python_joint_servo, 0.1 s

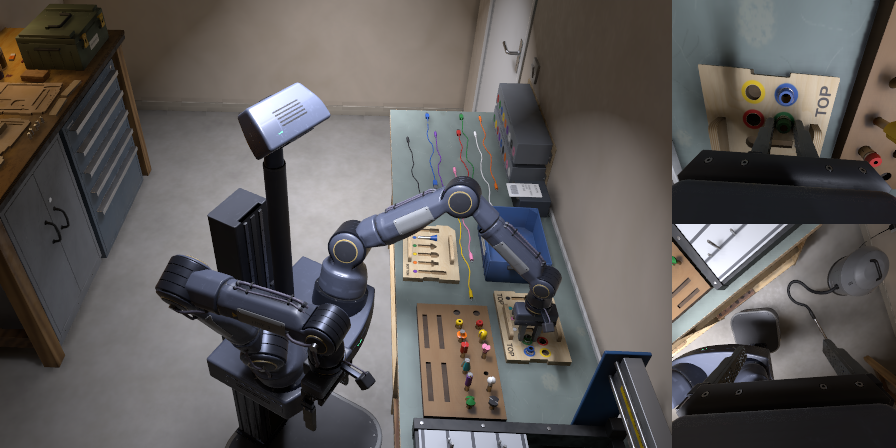R joints -27 -11 -21 97 -24 96 5, 312 -318 358, 0 0 -100, 0 -100 0, 110. L joints 13 50 0 72 -23 56 -61, 572 330 34, 0 0 -100, -88 -48 0, 28. Torso joints 537. Base. Camera 685 -892 1426, -39 64 -66, 85 52 0
right.servo_j([-0.472, -0.198, -0.363, 1.687, -0.419, 1.674, 0.081])
right.gripper.move(0.110)
left.servo_j([0.227, 0.872, -0.001, 1.253, -0.410, 0.978, -1.071])
left.gripper.move(0.028)
torso.move(0.537)
base.move(0.000, 0.000, 0.000)

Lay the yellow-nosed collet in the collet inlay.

left.servo_j([0.224, 0.866, 0.000, 1.254, -0.409, 0.984, -1.070])
left.gripper.move(0.035)
